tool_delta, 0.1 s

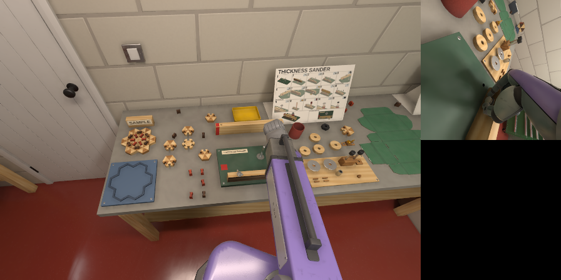R 349 782 434, -6 91 -41, 100 9 3, 1, tips 15 34 121, 17 64 122, 7 35 85, -9 31 77, -18 32 69. Base. Camera 829, 0 80 60, 100 0 0

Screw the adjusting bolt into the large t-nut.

R499498502454502519499t501512495i500494498m500498496r500499496l502499496 B500500500
